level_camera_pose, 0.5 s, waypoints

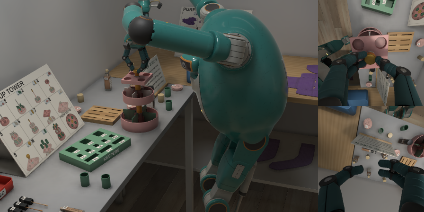R -84 607 2126, 1 100 0, -3 0 -100, 30, tips 0 -24 130, 12 23 131, -12 23 131. L -116 660 1773, 0 100 0, -90 -1 44, 17, tips 0 17 145, 12 -17 146, -12 -17 146. Base. Camera 914, -2 42 91, 100 4 0
R479652781501600500497500400030t500500500i500500500m500500500 L471665693500600500410499544017t500500500i500500500m500500500 B500500500

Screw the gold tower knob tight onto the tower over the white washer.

R479652781501600500497500400029 L472667693500600499496501600002t500474487i500522491m500522491
